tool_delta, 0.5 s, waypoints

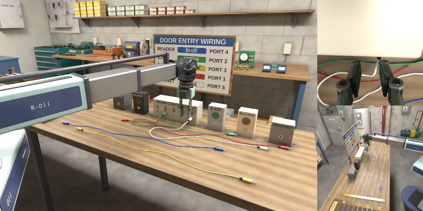R 122 408 990, 0 100 0, 90 0 -43, 26. Base. Camera 1345, 0 35 94, 100 1 0

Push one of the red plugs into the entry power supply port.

R483398496501500432500 B500500500
